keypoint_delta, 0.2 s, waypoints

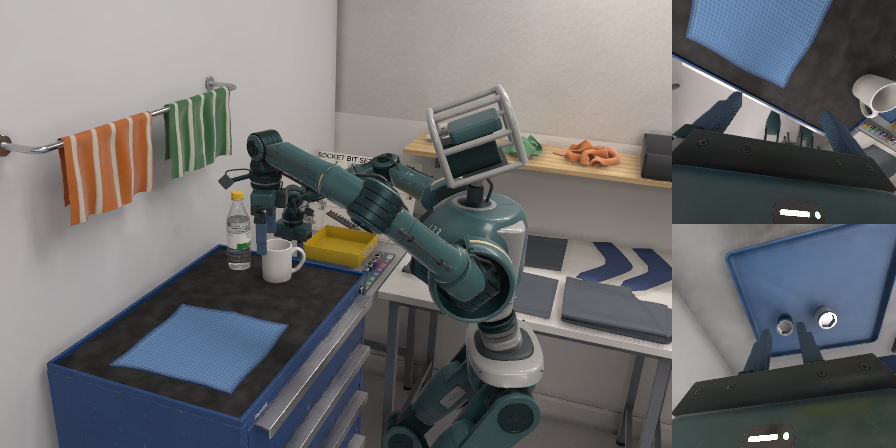R -118 913 1971, 0 100 0, 93 0 -36, 35. L -139 588 1371, 0 100 0, 7 0 100, 110. Base. Camera 973, 1 37 93, 100 -2 0

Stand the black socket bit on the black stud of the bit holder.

R500505500 L500500500 B500500500
